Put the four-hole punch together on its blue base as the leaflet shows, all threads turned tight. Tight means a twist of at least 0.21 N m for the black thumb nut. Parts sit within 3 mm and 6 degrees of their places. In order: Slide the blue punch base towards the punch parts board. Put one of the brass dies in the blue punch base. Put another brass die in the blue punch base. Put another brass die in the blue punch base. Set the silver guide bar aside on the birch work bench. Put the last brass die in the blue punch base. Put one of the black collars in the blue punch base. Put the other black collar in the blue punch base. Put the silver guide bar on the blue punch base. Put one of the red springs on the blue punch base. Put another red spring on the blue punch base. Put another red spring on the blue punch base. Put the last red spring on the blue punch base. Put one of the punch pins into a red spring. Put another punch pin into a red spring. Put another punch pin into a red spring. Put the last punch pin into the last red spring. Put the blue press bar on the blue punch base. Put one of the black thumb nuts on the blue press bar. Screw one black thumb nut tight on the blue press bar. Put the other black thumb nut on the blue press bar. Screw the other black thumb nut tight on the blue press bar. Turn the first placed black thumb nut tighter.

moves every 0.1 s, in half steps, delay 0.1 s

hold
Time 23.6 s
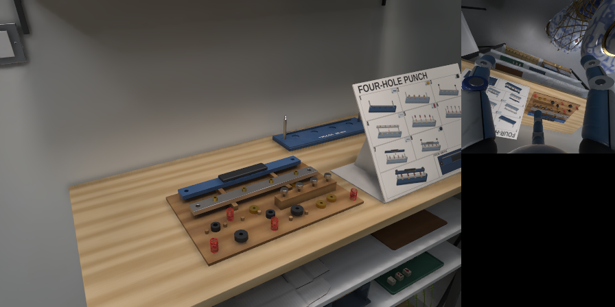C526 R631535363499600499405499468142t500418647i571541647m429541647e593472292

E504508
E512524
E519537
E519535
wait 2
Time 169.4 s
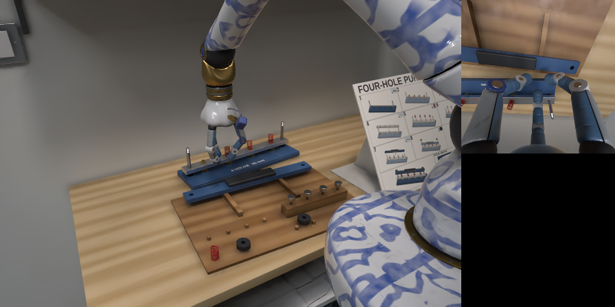C526 R492591431500600501400500498026t500479647i518511646m482510647e528482378

R493510396
R493512396e498478444
R491514396
R491516398
R492518400
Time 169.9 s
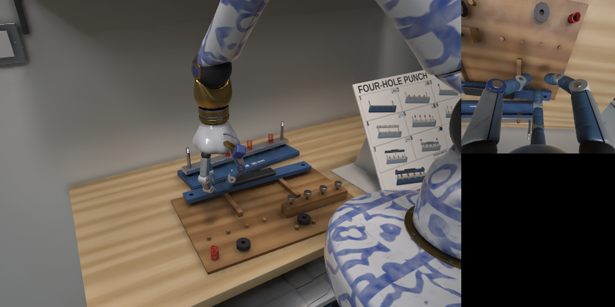C526 R491594406500600501400500497026t500479647i518511646m482510647e529474362

R493518403
R494520410
R495522425498498499500
R495522440
R497524463
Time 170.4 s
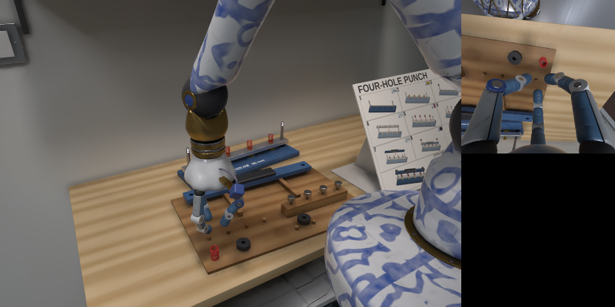C526 R489600379500600500400500496026t500479647i518511646m482510647e529473351

R501526481
R500516494
hold
R500500500
hold
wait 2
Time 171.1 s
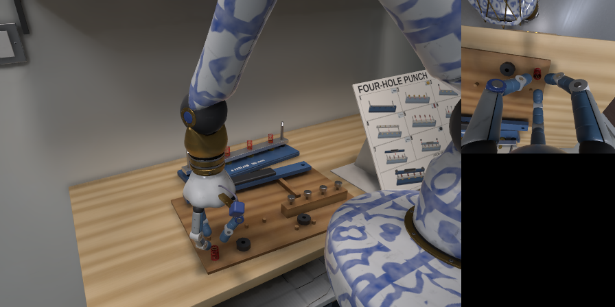C526 R489605375500600500400500496026t500479647i518511646m482510647e526475350

R502510501
R502524501
R502530501
R501528498
R500522500
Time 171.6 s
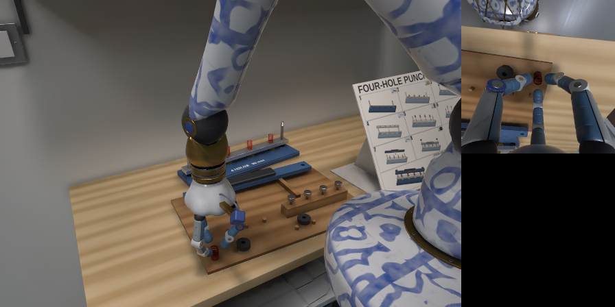C526 R489610375500600500400500496026t500479647i518511646m482510647e524477351

R500516500
hold
R500502500
hold
Rt500505500i496497500m506497500
hold
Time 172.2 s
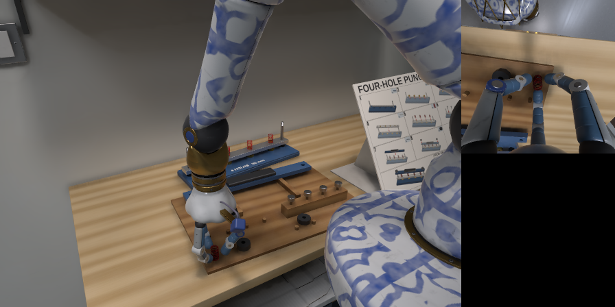C526 R489613375500600500400500496026t500479647i518511646m482510647e521479353

Rt500506500
Rt500506500i496498500m506497499
Rt500506500i496498500m506497499
Rt500502499i498499499m502498499
Rt500505497i493496496m507496496
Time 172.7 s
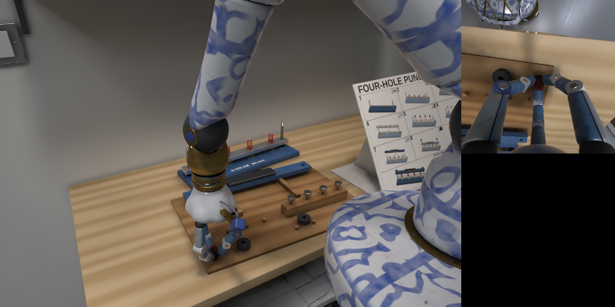C526 R489613375500600500400500496014t500486648i514508647m488507648e522479353

Rt500509494i488493492m512493492
Rt500511494i486492492m515492491
Rm514492492
hold
hold
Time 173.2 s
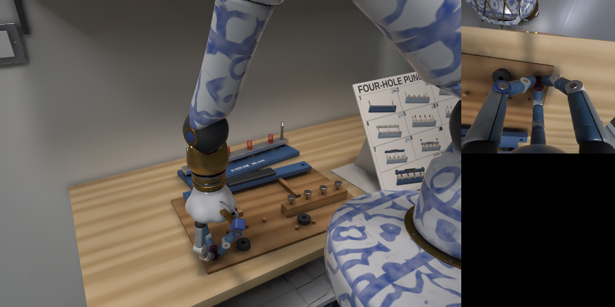C526 R489613375500600500400500496011t500487646i513507646m489506647e521479353

R502488501i488492493m514493492
R501474503e512486485
R499468519
R495470539
R491474561
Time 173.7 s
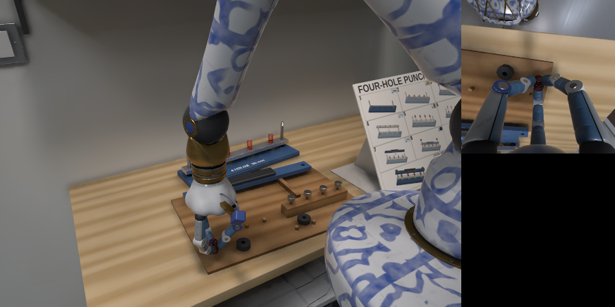C526 R489608377500600500400500496011t500487646i513507646m489506646e524477351

R490476575
R489480588
R489480599500502500500
R489480601
R489482599
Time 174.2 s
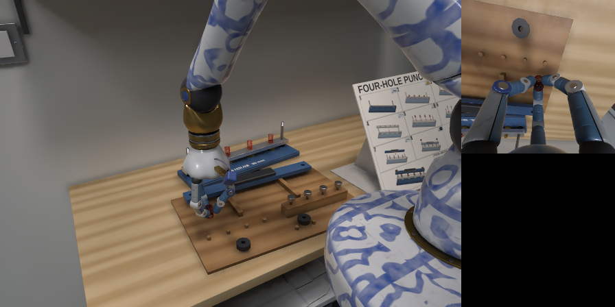C526 R486602398500600499400500496011t500487646i513507646m489506646e524478361

R489484599e490528543
R489486599502502501500
R487488600
R489488601
R489490601
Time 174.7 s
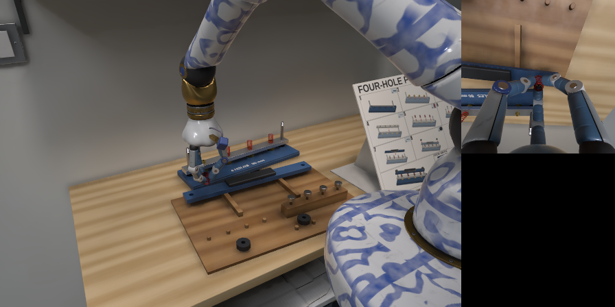C526 R482598425500600499400500497011t500487646i513507646m489506646e522486375

R487492600
R489494594
R489498588
R492502576
R493506562
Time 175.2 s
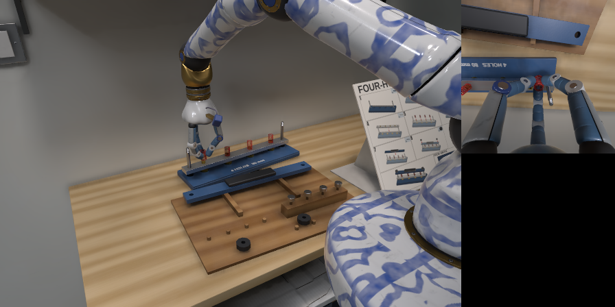C526 R479596451501600499400501498011t500487646i513507646m489506646e522501391

R495516541
R496522520
R498516506
hold
hold
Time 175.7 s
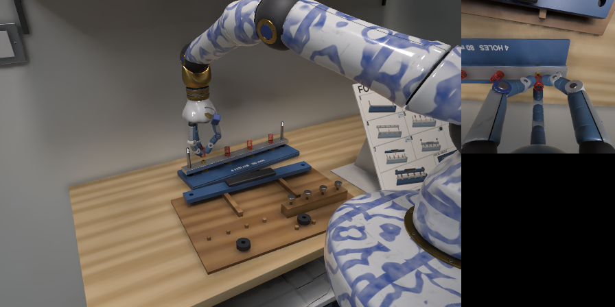C526 R478599461500600500400500498011t500487646i513507646m489506646e522512398

hold
R502506501
R503512503
R501516503
R500514500
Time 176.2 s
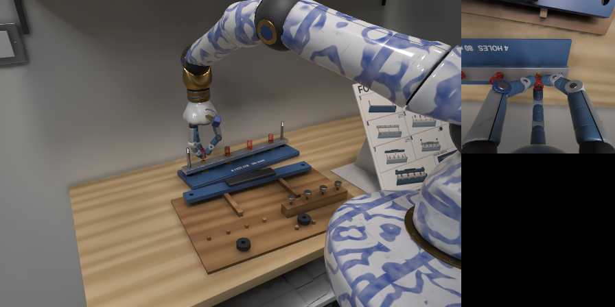C526 R478601461500600500400500498011t500487646i513507646m489506646e522512398

R500512500
R500512500
R500508500
hold
hold
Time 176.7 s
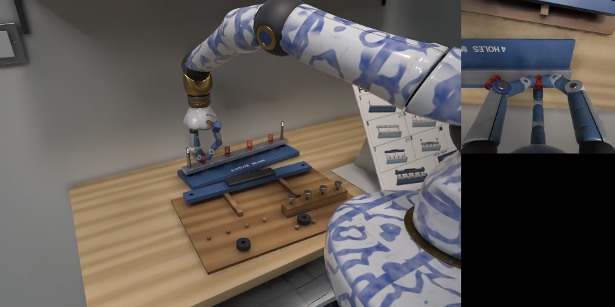C526 R478604461500600500400500498011t500487646i513507646m489506646e522514399

Rt500508496i490495495m511495494
Rt500503499i497498499m504498499
Rt500499500i501500500m499500500
Rt500499500i501500500m499500500
Rt500498499i501501499m499501499
Rt500498499i502501499m498501499
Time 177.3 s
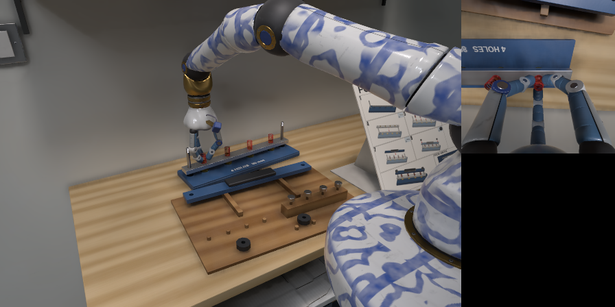C526 R478604461500600500400500498015t500485647i514508646m487507647e522514399

Rt500494500i505503500m494504500
Rm495503500
Ri502501501
hold
R500498500
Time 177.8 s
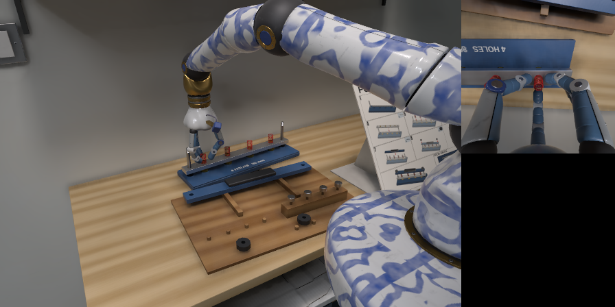C526 R478604461500600500400500498026t500479647i519511646m482510646e522514399

R500484500
R503470499
R507456494500502500500
R514446486e502454477
R534450468
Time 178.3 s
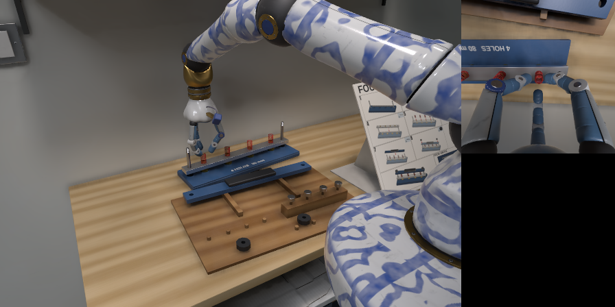C526 R479597461500600500400500499026t500479647i518510647m482510646e523510398

R552460449500502500500
R568470436i500501500
R574480430499502497500
R578490427499502497500
R578496427499504497500
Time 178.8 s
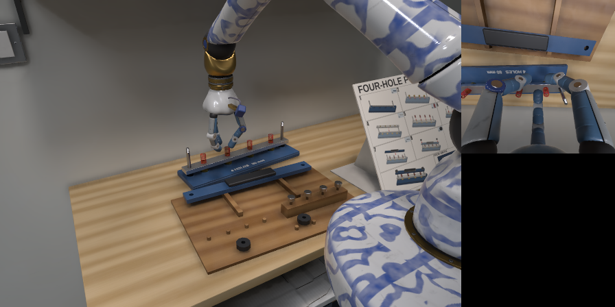C526 R495589445499600501400499500026t500479647i518511647m482510646e529487386

R576502427
R576506427
R576508427499502497500e534458462
R575512428e534464464
R572514431499502497500e532470472
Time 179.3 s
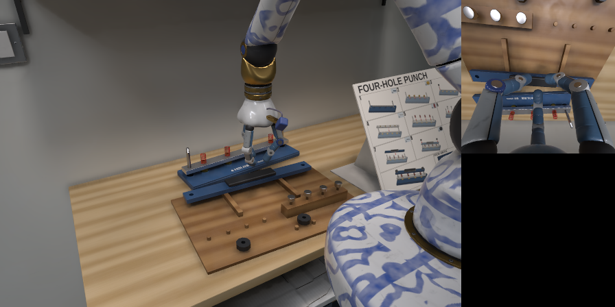C526 R516590426499600501400499502026t500479647i518511647m482510646e540471374

R567516438498504499500e530476479
R557520447e522484487
R546524458e515492495
R527526474499500497500e502502505
R514526486
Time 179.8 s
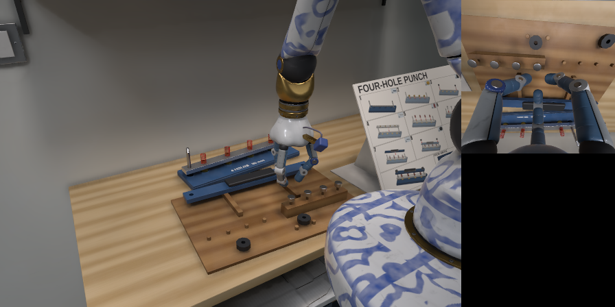C526 R531596411499600501400499504026t500479647i518511647m482510646e547465369

R506518496
hold
hold
hold
R499510497
R498522495
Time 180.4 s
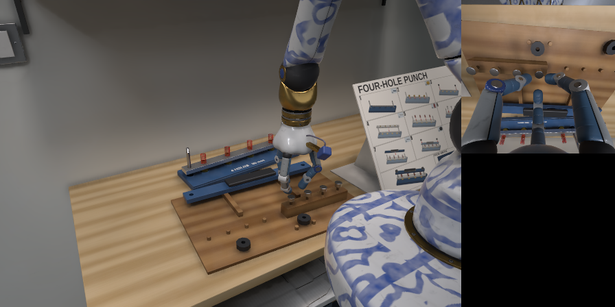C526 R532599410500600500400500504026t500479647i518511647m482510646e546466371

R499530497500502500500
R498528499
R500522500
R500516500
R500510500
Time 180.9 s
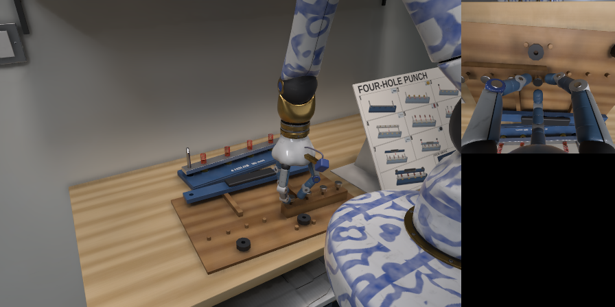C526 R532605410500600500400500505026t500479647i518511647m482510646e543470376

hold
hold
Rt500503500i498498500m502499500
Rt500505500i496497500m504498500
Ri496497500
Rt500505500i495497500m504498500
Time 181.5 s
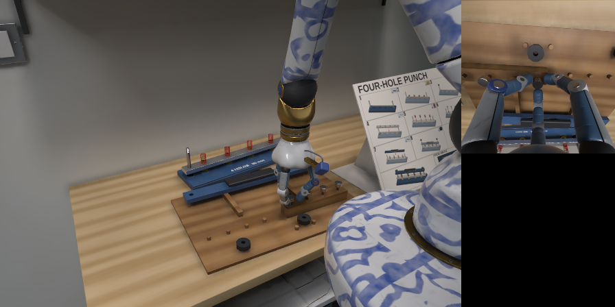C526 R532607410500600500400500505021t500482647i516509647m484509647e543471377

Rt500505500i495497500m504498500
Rt500501500i495497500m504498500
Rt500502499i497498498m503498499
Rt500507496i491494494m509495495
Rt500513493i485492490m514492491
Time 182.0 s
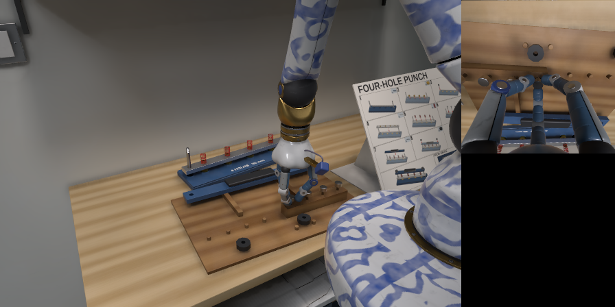C526 R532607410500600500400500505015t500484647i513507647m487508647e543471377

Rt500514493i483491490m516491490
Rt500509496i489494494m510494494
hold
hold
R500486500
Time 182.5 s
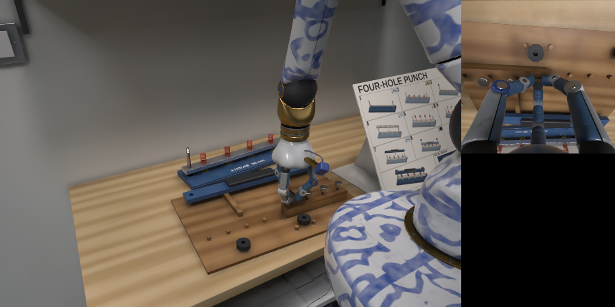C526 R532607410500600500400500505013t500486646i512507646m487507646e543471377

R502472501
R501458503
R500452511
R500456539500498500500t500510495i489493493m511493493
R499464568t500511495i487492493m513492493
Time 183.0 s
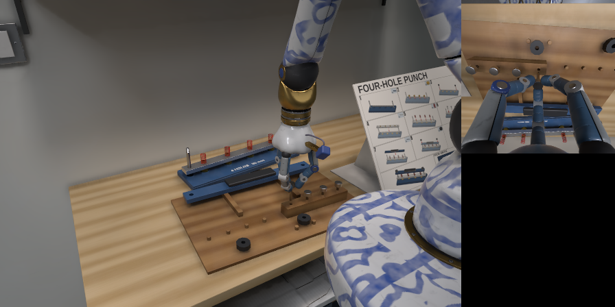C526 R532597412500600500400500505013t500486646i512507646m487507646e547466371

R498470587t500510496i489493494m511493494
R497474595500498500500i490494494
R497476600500496500500e484526541
R499478601t500509495i490493494
R497480600t500510495i489493494
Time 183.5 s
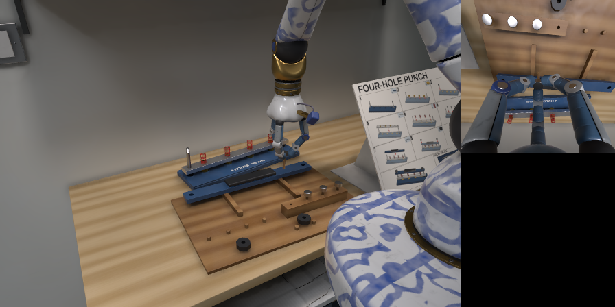C526 R531589436500600499400500502013t500486647i512507646m487507646e546470379

R499482601502498501500t500509495i490493494m510493494
R497484600t500510495i489493494m511493494
R497484600502498501500t500511495i487492493m513492493
R497486602502498501500t500512494i486491492m514491492
R497488602502496501500t500513494i485491491m515490491
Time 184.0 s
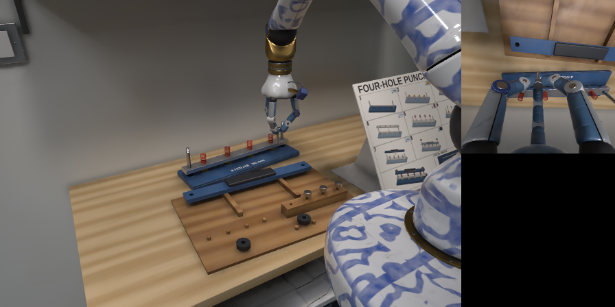C526 R530585464500600499400500501013t500486646i512507646m487507646e544481394

R499490596t500513493
R499494590502498501500
R497500578
R496506565
R497514540
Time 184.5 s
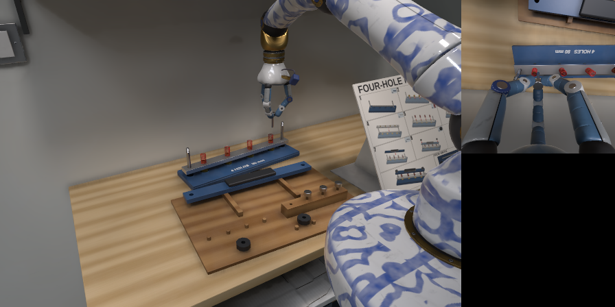C526 R529583488501600499400501499012t500486646i512507646m487507646e546499410

R499522519
R499514508t500511495i488492493m513492493
R501504503502498501500t500509496i490493495m510493494
R500500500
hold
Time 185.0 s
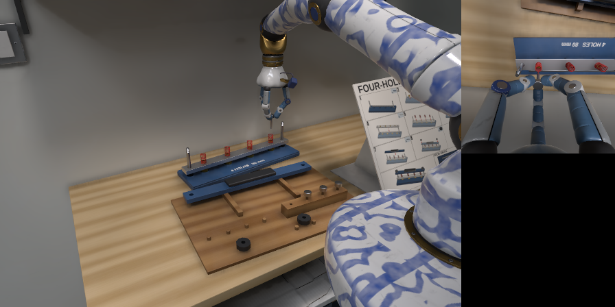C526 R529586492500600500400500498013t500486646i512507646m487507646e548507415

hold
hold
R501512498
R499524497
R498528499
R500526500
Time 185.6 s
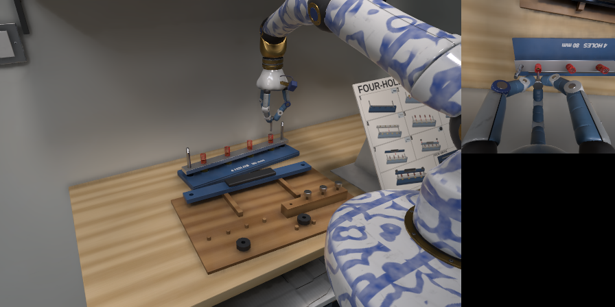C526 R529589492500600500400500498013t500486646i512507647m487507646e547507415

R500524500
R500522500
R500518500
R500512500e494508500
R500510500e492508499
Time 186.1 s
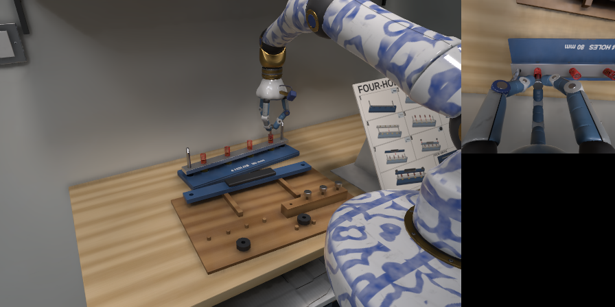C526 R529596492500600500400500498013t500486646i512507647m487507646e547510416

R500510500
R500514500
R500516500
R500516500
R501514498
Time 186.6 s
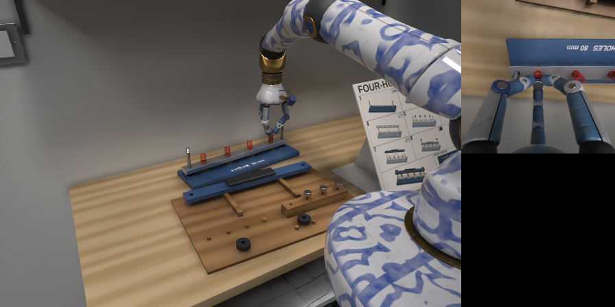C526 R529599492500600500400500498013t500486646i512507647m487507646e546512416

hold
hold
Rt500511495i488492493m511492493
Rt500510495i489493494m511492494
Rt500508496i491494495m509494495
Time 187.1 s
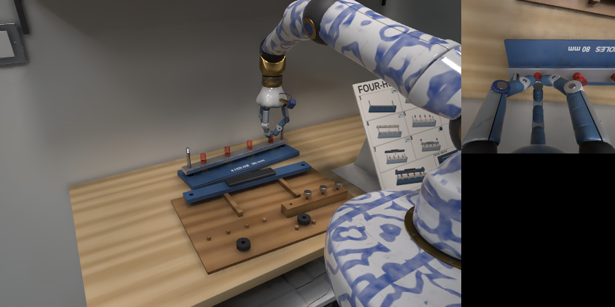C526 R529601492500600500400500498013t500486646i512507646m487507646e546513416

Rt500503499i497498499m503498499
Rt500499500i501500500m499500500
Rt500499500i501501500m499501500
Rt500498500i502501500m499501500
Rt500498500i502501500m498501500
Rt500495500i505503500m496502500
Rm496502500
hold
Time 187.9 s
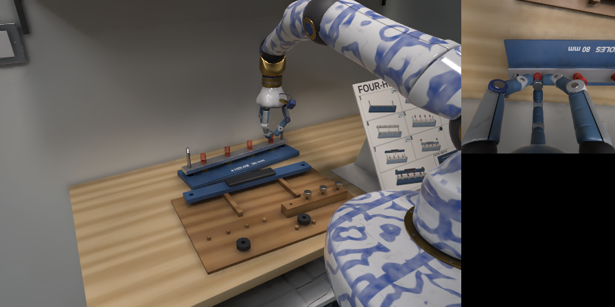C526 R529601492500600500400500498022t500481647i516509647m483509646e546513416

Rm499501500
R500498500
R500484500
R501470498
R506456490
R511452477
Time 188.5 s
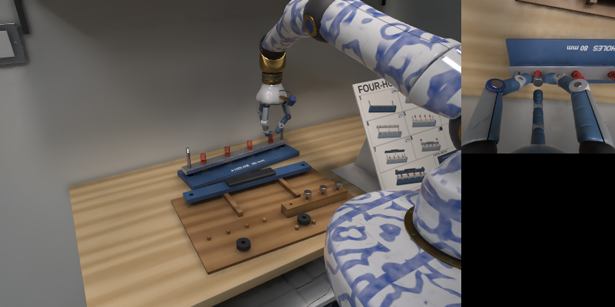C526 R529599492500600500400500498027t500479647i519511647m482511646e546511416

R523456453
R534466430
R542478413
R545486406
R548494405e512430442
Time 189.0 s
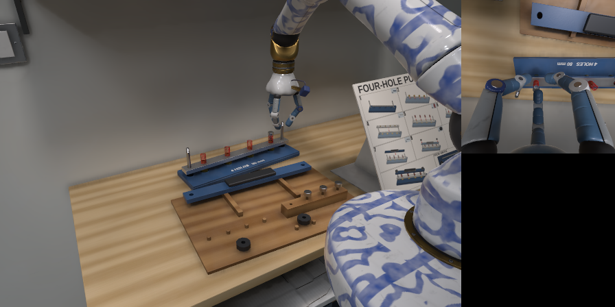C526 R536588477499600501400499498027t500479647i519511647m482511646e547490404

R547500407
R546506404
R548508405499498497500
R548512405
R546514404
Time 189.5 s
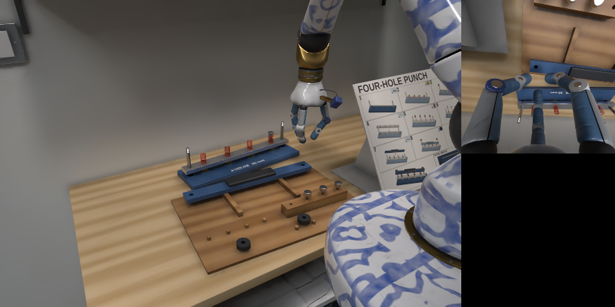C526 R549588451500600501400500497027t500479647i519511647m482511646e553473389

R544518410
R541520417
R535522432496498499500
R528524444e507494492
R518526464e499502504
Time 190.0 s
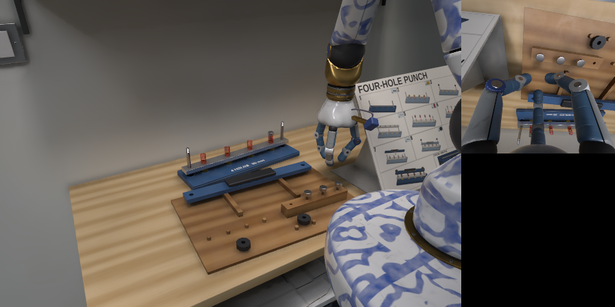C526 R560593428500600501400500496027t500479647i519511647m482511646e561465380

R508526484
R504518495
hold
hold
hold
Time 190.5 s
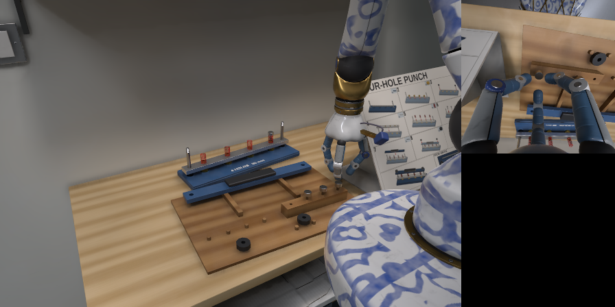C526 R563599423500600500400500496027t500479647i519511647m482511646e560466382

R498512499
R496522499
R498528499
R498528499
R500522500
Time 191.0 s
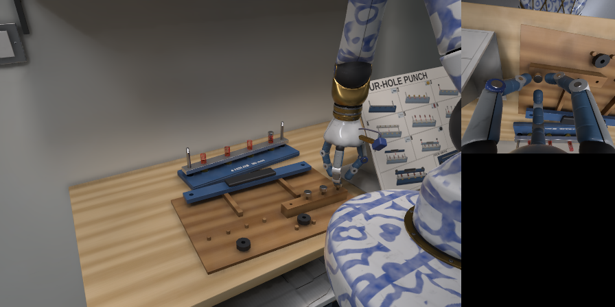C526 R562603423500600500400500496027t500479647i519511647m482511646e559468386

R500516500
hold
R500502500
hold
Rt500505500i495497500m504498500
hold
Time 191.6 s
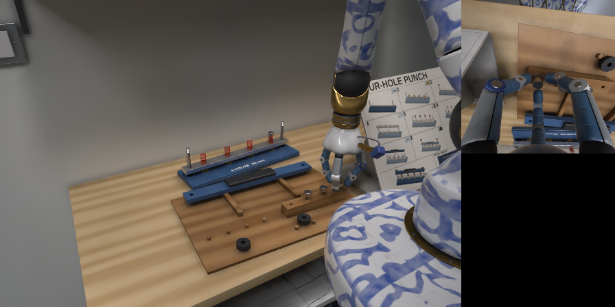C526 R562606423500600500400500496027t500479647i519511647m482511646e559470389

Rt500505500i495497500m504498500
Rt500505500i495497500m504497500
Rt500505500i495497500m504497500
Rt500501500i499499500m502499500
Rt500505497i493496496m506497497
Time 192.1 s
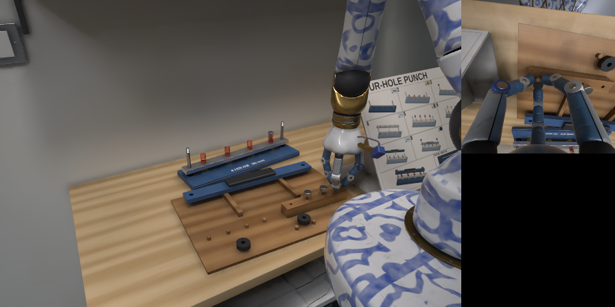C526 R562606423500600500400500496015t500485647i513508648m486508647e559470389

Rt500510494i487492491m512493492
Rt500514492i482490488m516490489
Rt500513493i483491489m516491490
R500500500i484491491m515491491
hold
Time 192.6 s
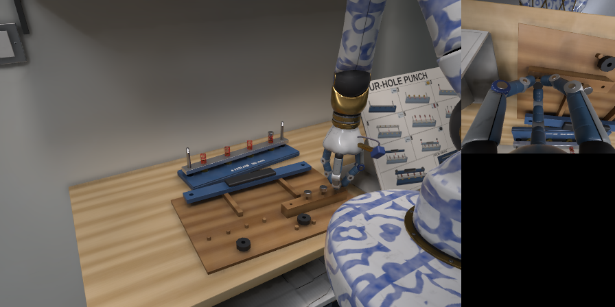C526 R562606423500600500400500496012t500486646i512507646m487507646e559470389

hold
R500488500
R500474500
R500460500
R495452507
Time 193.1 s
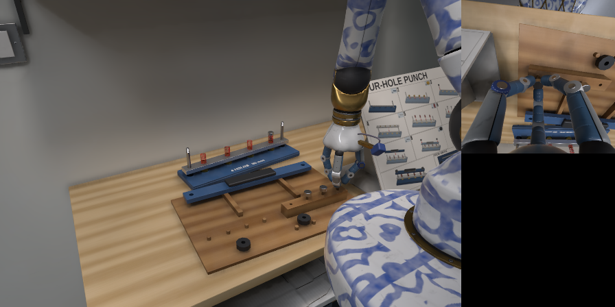C526 R562604423500600500400500496012t500486646i512507646m487508646e560469387

R477454525
R458462546
R446470562500500500500
R441474569e464520514
R440476571
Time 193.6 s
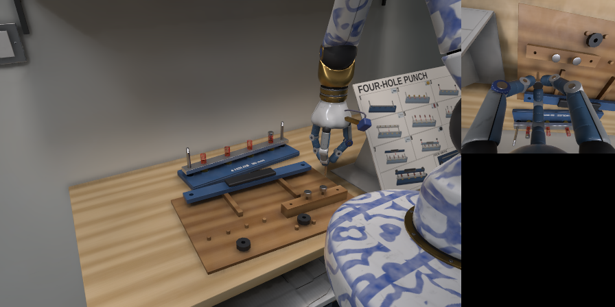C526 R554593432500600500400500496012t500486646i512507646m488508646e557467382

R437478572
R439480573501502503500
R439482573
R437484572
R436484571
